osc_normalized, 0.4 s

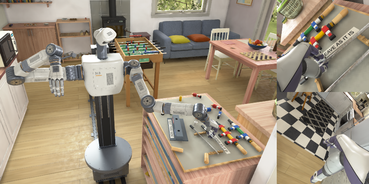R 360 -269 355, 0 0 -100, 100 0 0, 96, tips 15 -12 123, 21 106 124, 4 106 125, -13 107 122, -28 104 102. L 604 609 30, 0 0 -100, -13 -99 0, 0, tips 15 -41 123, 23 -53 125, 7 -51 125, -10 -40 63, -21 -39 57. Base. Camera 1472 -126 932, -84 24 -49, 26 97 2

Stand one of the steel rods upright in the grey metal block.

[0.000, 0.000, 0.000, 0.000, 0.000, 0.000, -1.00, 0.000, 0.000, 0.000, 0.000, 0.000, 0.000, 0.000, 0.000, 0.000, 0.000, 0.000, 0.000, 0.000, 0.000, 0.000, -0.002, 0.000, 0.160, 0.000, 0.000, 0.000, 1.00, 0.008, -0.054, -0.018, -0.004, 0.023, -0.010, -0.003, 0.023, -0.013, 0.001, -0.001, -0.034, 0.003, -0.010, -0.024, 0.000, 0.000, 0.000]
